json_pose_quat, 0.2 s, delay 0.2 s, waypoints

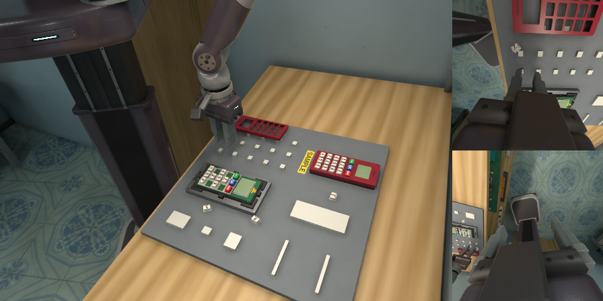R 341 -77 287, 0 0 -100, 0 -100 0, 94. L 100 356 59, 0 -1 -100, 61 79 0, 25. Base. Camera 716 427 572, -74 -9 -67, -1 99 -12
{"right": {"position": [0.341, -0.077, 0.287], "rotation": [0.000, 1.000, 0.000, -0.001], "gripper": 0.094}, "left": {"position": [0.100, 0.356, 0.059], "rotation": [0.001, 0.321, 0.947, -0.002], "gripper": 0.025}, "base": [0.000, 0.000, 0.000]}

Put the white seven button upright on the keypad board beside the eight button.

{"right": {"position": [0.341, -0.076, 0.287], "rotation": [0.000, 1.000, 0.000, 0.000]}, "left": {"position": [0.050, 0.358, 0.059], "rotation": [0.000, -0.021, 1.000, -0.001]}, "base": [0.000, 0.000, -0.001]}
